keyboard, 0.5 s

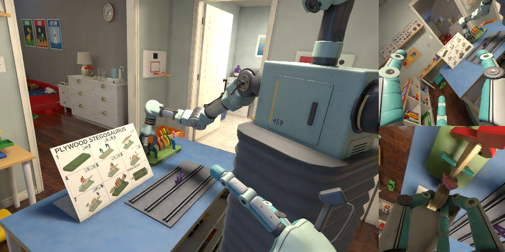R -207 549 1152, -13 99 -7, 84 7 -54, 14, tips 0 -24 147, 7 9 142, -4 9 143. L 79 237 287, -60 7 79, 79 16 59, 142, tips 0 82 147, 71 -41 147, -71 -41 147. Base. Camera 652, 2 32 95, 100 -7 0

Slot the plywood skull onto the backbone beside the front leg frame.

R> r3 w1 z19 thumb 0 -23 5 index 20 12 8 middle -24 16 9
